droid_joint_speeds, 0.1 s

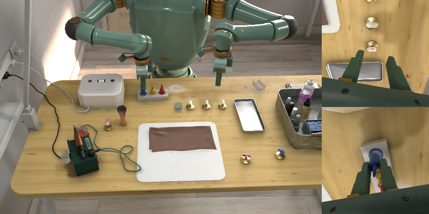R joints 100 19 -94 110 -129 105 -49, 439 -26 822, 0 0 -100, -96 -29 0, 18. L joints 97 70 -76 128 133 -120 12, 419 295 894, -1 0 -100, -100 -4 1, 42. Torso joints 201. Base. Camera 1595 374 1753, -73 -20 -66, -25 97 -2

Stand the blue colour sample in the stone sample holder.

[-0.09, 0.00, -0.06, -0.01, -0.07, -0.08, 0.04, 1.00, 0.00, 0.00, 0.00, 0.00, 0.00, 0.00, 0.00, 0.62, 0.000, 0.000, 0.000, 0.00]
